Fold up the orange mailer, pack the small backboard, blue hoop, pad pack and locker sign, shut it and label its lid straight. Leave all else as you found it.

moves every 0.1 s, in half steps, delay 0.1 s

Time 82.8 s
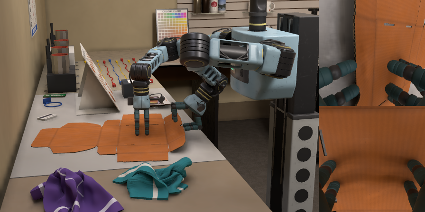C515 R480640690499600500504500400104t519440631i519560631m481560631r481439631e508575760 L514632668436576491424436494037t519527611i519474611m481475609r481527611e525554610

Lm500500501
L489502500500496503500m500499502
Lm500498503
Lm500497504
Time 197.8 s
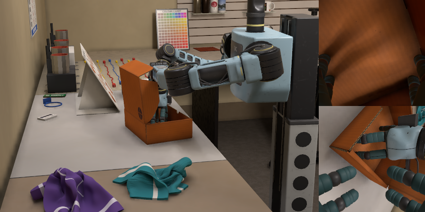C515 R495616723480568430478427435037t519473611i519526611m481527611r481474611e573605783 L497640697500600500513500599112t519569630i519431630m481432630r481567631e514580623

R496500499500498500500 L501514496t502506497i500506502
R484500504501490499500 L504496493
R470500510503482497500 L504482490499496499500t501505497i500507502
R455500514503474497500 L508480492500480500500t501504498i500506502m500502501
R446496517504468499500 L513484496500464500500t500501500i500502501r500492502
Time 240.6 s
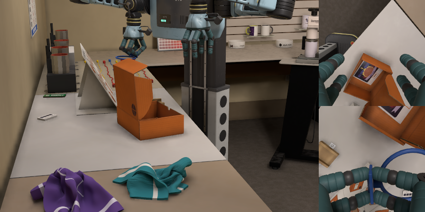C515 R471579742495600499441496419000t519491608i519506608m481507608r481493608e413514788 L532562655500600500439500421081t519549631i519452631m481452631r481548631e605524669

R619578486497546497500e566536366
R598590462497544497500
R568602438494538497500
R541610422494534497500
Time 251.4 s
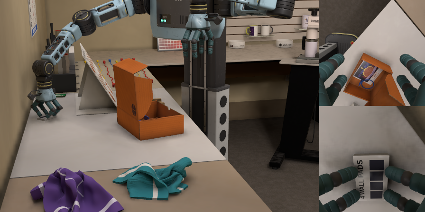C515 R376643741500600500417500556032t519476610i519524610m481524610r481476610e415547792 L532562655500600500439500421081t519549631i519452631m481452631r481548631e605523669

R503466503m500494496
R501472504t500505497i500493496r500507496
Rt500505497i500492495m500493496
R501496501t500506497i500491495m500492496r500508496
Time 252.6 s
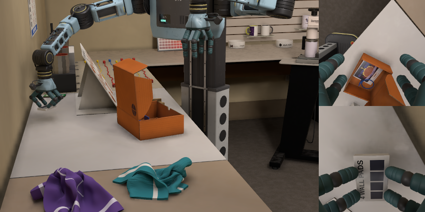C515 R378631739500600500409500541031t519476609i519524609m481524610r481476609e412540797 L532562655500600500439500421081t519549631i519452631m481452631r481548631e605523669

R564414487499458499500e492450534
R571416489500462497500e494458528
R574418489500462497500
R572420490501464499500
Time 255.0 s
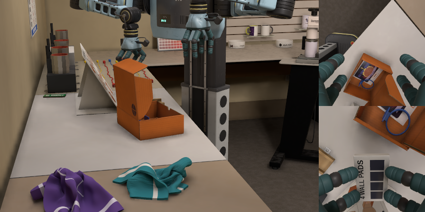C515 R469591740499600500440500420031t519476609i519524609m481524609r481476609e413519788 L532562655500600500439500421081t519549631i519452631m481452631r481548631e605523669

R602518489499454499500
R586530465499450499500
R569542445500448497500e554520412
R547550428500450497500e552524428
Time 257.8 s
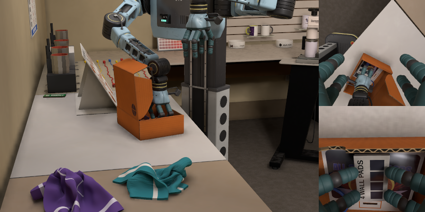C515 R498637695500600500540500409031t519476609i519524609m481524609r481476609e452547746 L532562655500600500439500421081t519549631i519452631m481452631r481548631e605523669

hold
R499512501
R499524501
R500528503
R501524504
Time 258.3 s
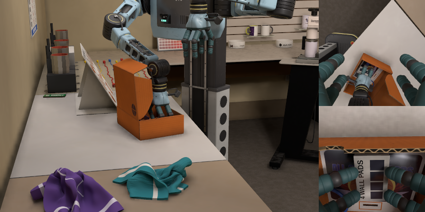C515 R497639695500600500540500408031t519476609i519524609m481524609r481476609e453548746 L532562655500600500439500421081t519549631i519452631m481452631r481548631e605523669

R501514504
R500508503t500504498i500492495m500494497r500506496
Rt500501499i500497498m500498499r500502499
Rt500499500i500501500m500501500r500499500
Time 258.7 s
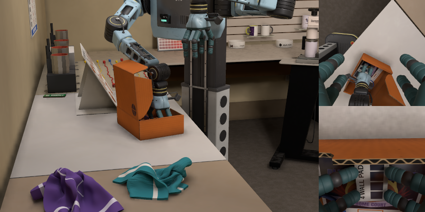C515 R498642695500600500540500408031t519476609i519524609m481524609r481476609e454550747 L532562655500600500439500421081t519549631i519452631m481452631r481548631e605523669

Rt500498501i500502501m500502501r500498501
hold
Ri500502501m500502501
hold
Rm500502501r500499501
hold
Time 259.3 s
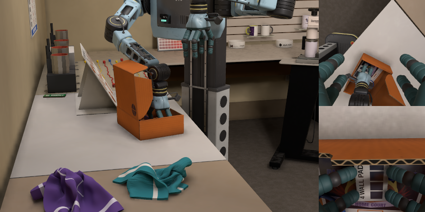C515 R498642695500600500540500408035t519474610i519526610m481526610r481474610e454550747 L532562655500600500439500421081t519549631i519452631m481452631r481548631e605523669

Rm500501500r500498500
hold
Rr500498500
Rr500499501
R500498503m500501501
R500496503
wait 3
R500476503t500499501i500501501
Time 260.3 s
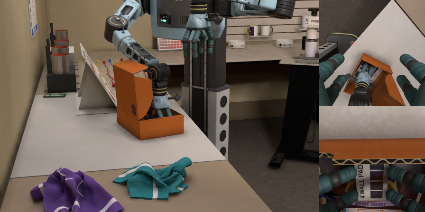C515 R498642695500600500540500408035t519474610i519526610m481527611r481473611e454550747 L532562655500600500439500421081t519549631i519452631m481452631r481548631e605523669

R499448504
R497404508e465442496
R494372517e453424499
R489354540500502500500e439412510
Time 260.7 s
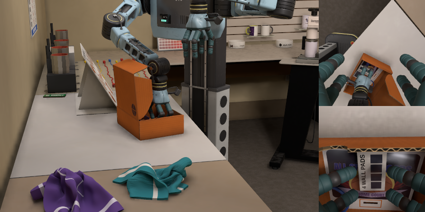C515 R497634695500600500540500408037t519474611i519527611m481527611r481473611e450546746 L532562655500600500439500421081t519549631i519452631m481452631r481548631e605523669

R480354562e429414525
R472364588503504500500e419414544
R466376605503506500500
R460384616503506500500
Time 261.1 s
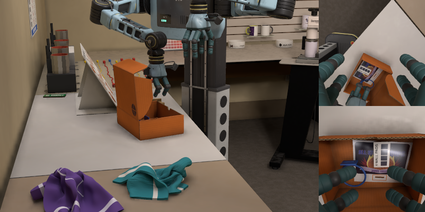C515 R495609704500600499539499408037t519474611i519527611m481527611r481473611e438530751 L532562655500600500439500421081t519549631i519452631m481452631r481548631e605524669

R453390617503506500500
R436398615504506501500
R417408606504508501500
R394422595504508501500e429462641
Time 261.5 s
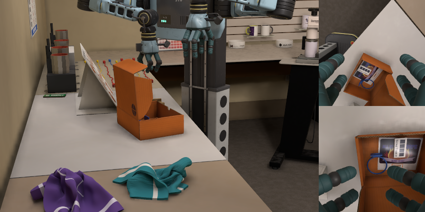C515 R487590724500600498536498407037t519474611i519527611m481527611r481473611e424518765 L532562655500600500439500421081t519549631i519452631m481452631r481548631e605524669

R374436583504508501500e441474658
R363446575504508501500e455486670
R357452569503508500500e475500673
R354454567503508500500e492508670
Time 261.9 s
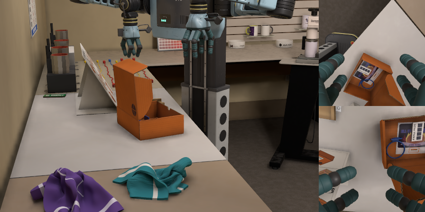C515 R467578738500600499532499405037t519474611i519527611m481527611r481473611e412513792 L532562655500600500439500421081t519549631i519452631m481452631r481548631e605523669

R354456567503508500500
R354460569503510503500
R354466575503510503500t500495505i500506505m500506505r500494505
R357476583503512503500t500492506i500508506m500508506r500492506
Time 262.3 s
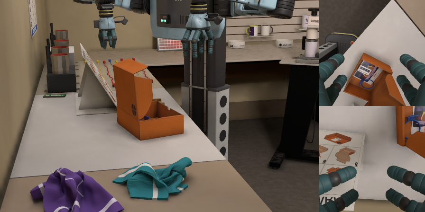C515 R445571748501600499528498404037t519474611i519527611m481527611r481473611e413516821 L532562655500600500439500421081t519549631i519452631m481452631r481548631e605523669

R360488592503512503500
R366500600503514503500
R370508605503516503500
R373514608503518503500
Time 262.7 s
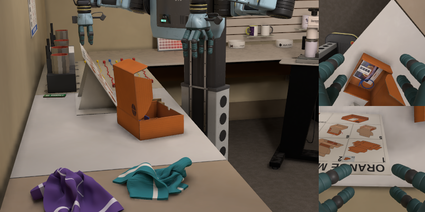C515 R417567764501600499520499402051t519466617i519534617m481534617r481466617e420522841 L532562655500600500439500421081t519549631i519452631m481452631r481548631e605523669

R376518610503516503500
R380528615503516503500
R388540617501514501500e535522538 Le500500497
R404556622501514501500e537522537
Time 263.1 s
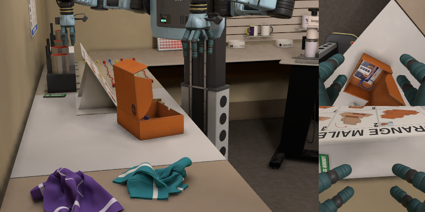C515 R395570782501600499511499401052t519466617i519534617m481534617r481466617e428526851 L532562655500600500439500421081t519549631i519452631m481452631r481548631e605523669

R418572624503510503500e535522533
R432588624503508503500
R443598624503506503500
R448602623501506504500
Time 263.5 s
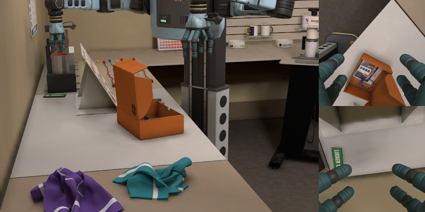C515 R381580800501600499505499400052t519466617i519534617m481534617r481466617e434529857 L532562656500600500439500421081t519549631i519452631m481452631r481548631e605523669

R452606622501506504500
R458612616500506503500
R465620609e493506493
R473618592503504503500e480508483
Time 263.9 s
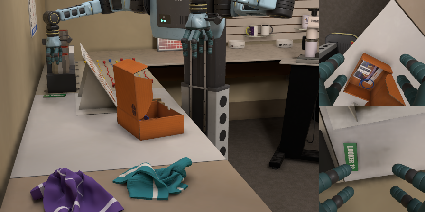C515 R371600823501600499501499400052t519466617i519534617m481534617r481466617e436530859 L532562656500600500439500421081t519549631i519452631m481452631r481548631e605523669

R482612575503502503500e475502477
R490592555e470496473
R496572541e472494475
R497542525
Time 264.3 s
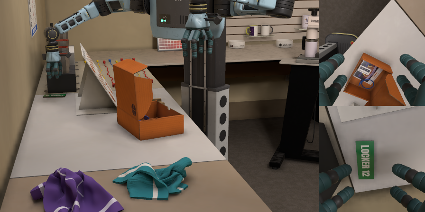C515 R367618835502600499499499400052t519466617i519534617m481534617r481466617e432530856 L532562656500600500439500421081t519549631i519452631m481452631r481548631e605523669

R500520514
hold
hold
hold
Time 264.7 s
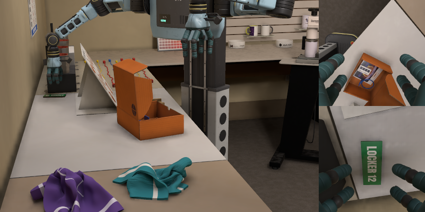C515 R367626840501600500499500400052t519466617i519534617m481534617r481466617e430530853 L532562656500600500439500421081t519549631i519452631m481452631r481548631e605523669

hold
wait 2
R503498497
hold
hold
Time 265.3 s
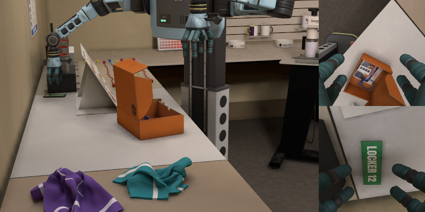C515 R367626839500600500499500400052t519466617i519534617m481534617r481466617e430530853 L532562656500600500439500421081t519549631i519452631m481452631r481548631e605523669

hold
R501516501
R499534501
R499548501
R499552501501498501500
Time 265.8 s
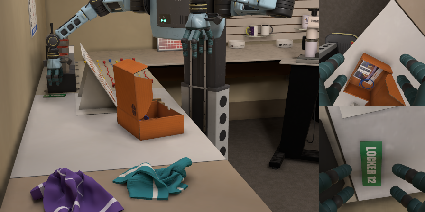C515 R367628839501600500499500400052t519466617i519534617m481534617r481466617e428530852 L532562656500600500439500421081t519549631i519452631m481452631r481548631e605523669

R501550501
R501546501e480516466
R501540501e486520472
R504536501e489520477
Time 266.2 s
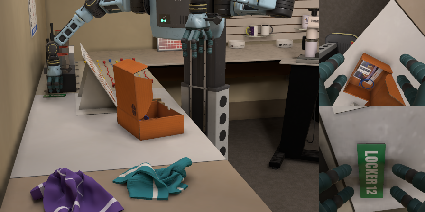C515 R366636839500600500500500400052t519466617i519534617m481534617r481466617e423531845 L531562655500600500439500421081t519549631i519452631m481452631r481548631e605523669

R504526501e493518484
R503518500t500506495i500494495m500494495r500506495
R503512500
R503510500i500494495m500494495r500506495
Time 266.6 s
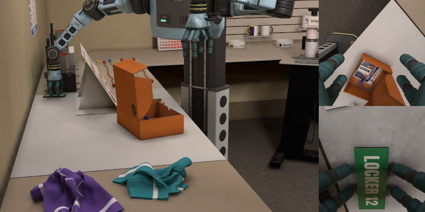C515 R366643839500600500500500400050t519467616i519533616m481533617r481467616e421534842 L532562656500600500439500421081t519549631i519452631m481452631r481548631e605523669

R503508500t500503497i500496497m500496497r500504497
R501506501t500503497i500497497m500497497r500503497
R500504500i500497498r500503498
R500504500t500501500i500499500m500499500r500501500
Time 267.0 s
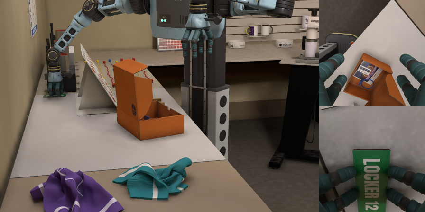C515 R366645839500600500500500400037t519474611i519527611m481527611r481473611e421536841 L532562656500600500439500421081t519549631i519452631m481452631r481548631e605523669

Rt500502500i500497499m500497499r500503499
Ri500496499m500496499r500504499
Rt500503499i500495498m500495498r500505498
Rt500503498i500495498m500495498r500505498
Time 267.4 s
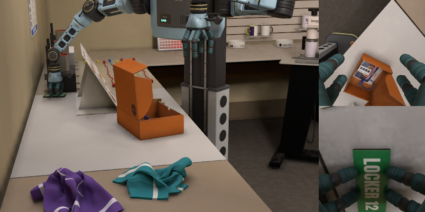C515 R366645839500600500500500400034t519475610i519525610m481525610r481475610e421536840 L532562655500600500439500421081t519549631i519452631m481452631r481548631e605523669

R503506500t500504497i500494497m500495497r500506497
Rt500506497i500493496m500494496r500507496
R503502500m500493496r500508496
R503496500i500492496m500492496
R503490500t500507497i500491496r500509496
R501482501
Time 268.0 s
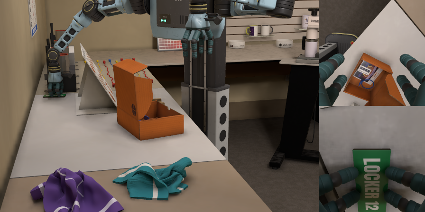C515 R366645839500600500500500400032t519476609i519524609m481524609r481476609e421536841 L532562655500600500439500421081t519549631i519452631m481452631r481548631e605523669

R501472501
R503466500i500490495m500491495r500509495
R503474500
hold
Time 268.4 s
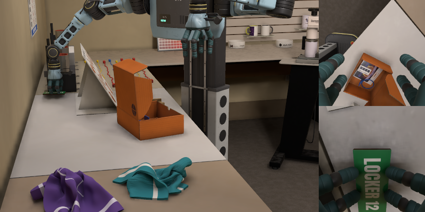C515 R366641839500600500500500400032t519476609i519524609m481524609r481476609e422533843 L532562656500600500439500421081t519549631i519452631m481452631r481548631e605523669

R501494501
hold
hold
R503498500
R504484496
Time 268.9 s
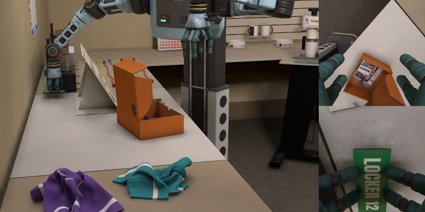C515 R366639839500600500500500400032t519476609i519524609m481524609r481476609e423533844 L531562656500600500439500421081t519549631i519452631m481452631r481548631e605523669

R508460489
R514432475
R521410459499500499500
R524396445499498499500
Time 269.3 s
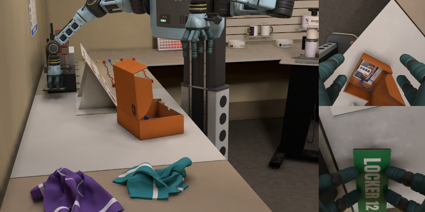C515 R367635838500600500500500400032t519476609i519524609m481524609r481476609e425530848 L531562656500600500439500421081t519549631i519452631m481452631r481548631e605523669

R525392432
R525396424500496500500
R527402417500494500500e520492517
R528406412e508498511
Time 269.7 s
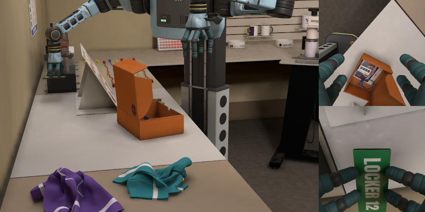C515 R371618828500600500501500400032t519477609i519524609m481524609r481476609e432525856 L532562656500600500439500421081t519549631i519452631m481452631r481548631e605523669

R530408411499494499500e501502501
R530410408499494499500
R530410408500494497500
R530410408500494497500
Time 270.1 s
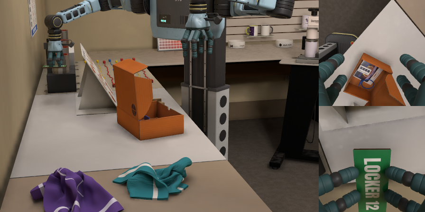C515 R376600811499600500505500400032t519477609i519524609m481524609r481476609e434525857 L532562656500600500439500421081t519549631i519452631m481452631r481548631e605523669

R531410407500494497500
R537414407499494499500
R544420405499494499500
R555430405499494499500
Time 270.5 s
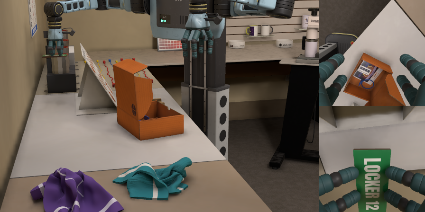C515 R380586797500600500508500400031t519477609i519524609m481524609r481476609e430525854 L532562655500600500439500421081t519549631i519452631m481452631r481548631e605523669

R568440407499494499500
R581454408501494499500
R589466411501494499500
R598476414499492499500
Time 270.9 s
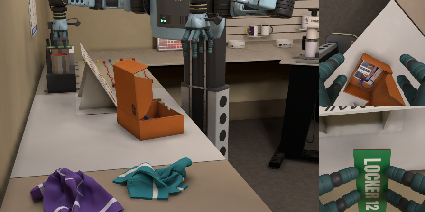C515 R391574779499600500511500401032t519477609i519524609m481524609r481476609e425525848 L532562655500600500439500421081t519549631i519452631m481452631r481548631e605523669

R602482415499492499500
R606486419499492499500e466492443 Le499502499
R609492425500494497500e467490436
R613498432499494496500e470490436
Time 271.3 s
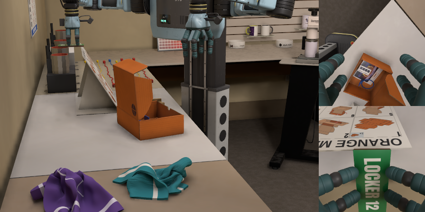C515 R407570764499600500515501401032t519477609i519524609m481524609r481476609e419524839 L532562655500600500439500421081t519549631i519452631m481452631r481548631e605523669

R619506441499494496500
R622512449499492499500
R626518456499492499500
R626522462
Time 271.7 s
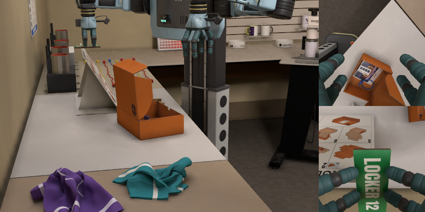C515 R424570754499600500518501402032t519477609i519524609m481524609r481476609e414523827 L532562655500600500439500421081t519549631i519452631m481452631r481548631e605524669

R626526465499494496500
R627528466499494496500e487502400
R629528467500492497500 Le499496501
R629526467500492497500
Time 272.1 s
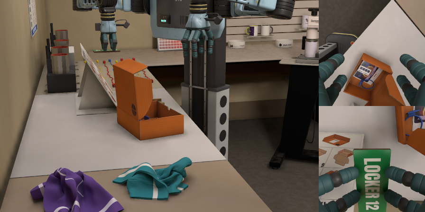C515 R448575746499600500522500403032t519477609i519524609m481524609r481476609e410524812 L532562655500600500439500421081t519549631i519452631m481452631r481548631e605524669

R627526469500492497500
R626528467
R626530467500494497500
R620536459499492496500
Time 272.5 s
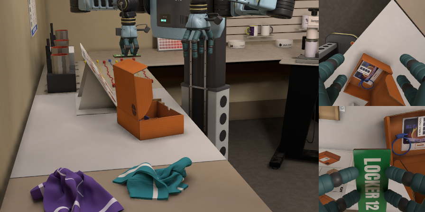C515 R470579739499600500526501404032t519477609i519524609m481524609r481476609e412524789 L532562655500600500439500421081t519549631i519452631m481452631r481548631e605523669

R612546450499492496500
R593556438497492497500
R574568426499492499500
R551576418499492499500
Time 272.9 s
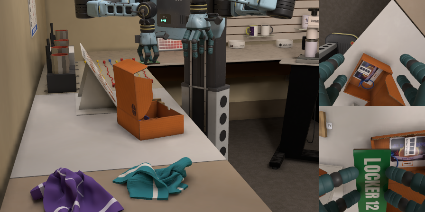C515 R489587730499600501530501405032t519477609i519524609m481524609r481476609e422529767 L532562655500600500439500421081t519549631i519452631m481452631r481548631e605523669

R532584411497490497500
R518586408497490497500
R514588407497492497500i500489494m500490494r500508496
R511584409496492499500e555532462
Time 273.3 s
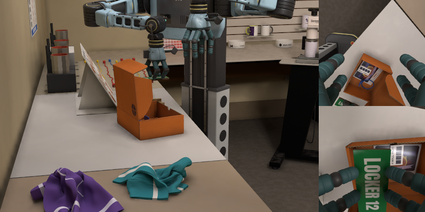C515 R495600715500600501535501406032t519477609i519524609m481524609r481476609e432536756 L532562655500600500439500421081t519549631i519452631m481452631r481548631e605523669

R510578419497492500500
R508564432
R506550446497496500500
R504536465496496499500
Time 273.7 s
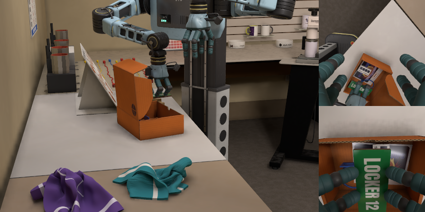C515 R497614700500600502539502408032t519476609i519524609m481524609r481476609e442542750 L532562655500600500439500421081t519549631i519452631m481452631r481548631e605524669

R501520482
hold
hold
hold
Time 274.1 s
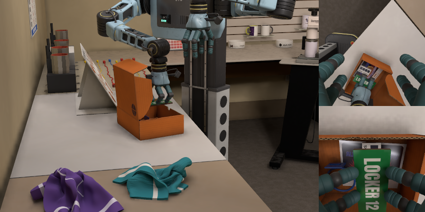C515 R498618695500600500541500409032t519476609i519524609m481524609r481476609e446544748 L532562655500600500439500421081t519549631i519452631m481452631r481548631e605524669

hold
hold
R499500504
hold
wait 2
